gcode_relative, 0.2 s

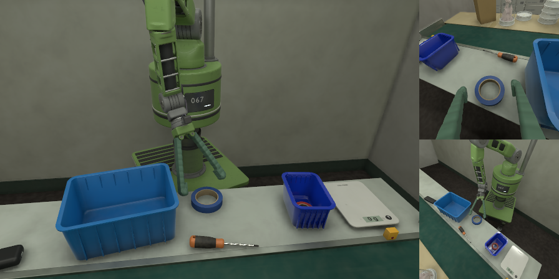R 549 -156 819, 62 9 -78, 14 -99 0, 138. Camera 1222 -482 1407, -78 40 -48, 46 89 1

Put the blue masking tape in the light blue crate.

G91 G1 X7.2 Y0.2 Z-16.0
